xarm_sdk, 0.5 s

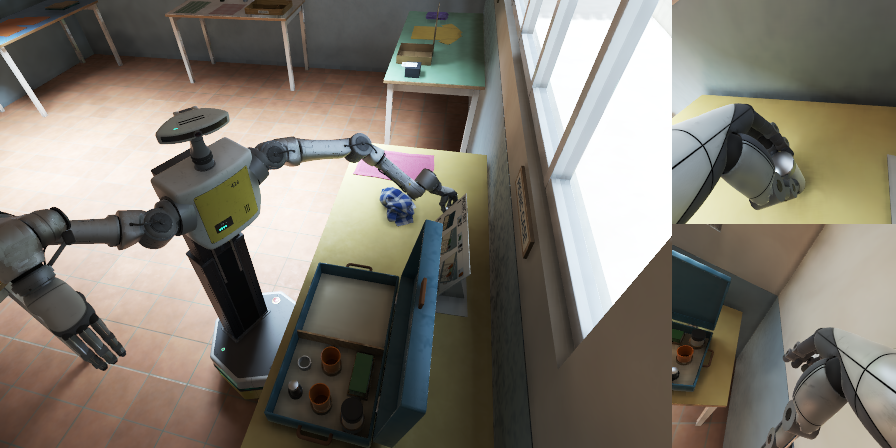R 439 -511 653, 0 0 -100, 100 0 0, 104, tips 9 -10 133, 25 112 135, 7 113 135, -11 113 131. L 574 838 52, 24 -9 -97, -33 -94 0, 27, tips 15 -29 134, 25 -71 135, 7 -74 136, -11 -67 132. Base. Camera 1061 -474 1326, -48 51 -71, 76 64 -5
right.set_servo_cartesian([438.9, -510.5, 652.8, -179.9, 0.0, 90.0])
right.set_gripper_position(850)
right.move_thumb(8.8, -10.0, 133.1)
right.move_index(24.9, 112.3, 134.9)
right.move_middle(6.5, 112.7, 135.3)
right.move_ring(-11.4, 113.1, 131.3)
left.set_servo_cartesian([573.6, 837.9, 52.2, -180.0, -15.0, -19.4])
left.set_gripper_position(222)
left.move_thumb(15.1, -29.2, 134.0)
left.move_index(24.7, -71.0, 135.4)
left.move_middle(6.8, -73.9, 135.6)
left.move_ring(-11.4, -66.6, 131.6)
base.move(0.0, 0.0, 0.0)

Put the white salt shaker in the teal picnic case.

right.set_servo_cartesian([438.9, -510.5, 652.8, -179.9, -0.1, 90.0])
left.set_servo_cartesian([556.6, 803.4, 112.1, -180.0, -14.9, -22.9])
left.set_gripper_position(99)
left.move_thumb(16.0, -40.1, 131.2)
left.move_index(24.7, -66.0, 134.5)
left.move_middle(6.8, -68.9, 134.6)
left.move_ring(-11.4, -66.5, 131.6)
base.move(0.1, 0.1, 0.0)
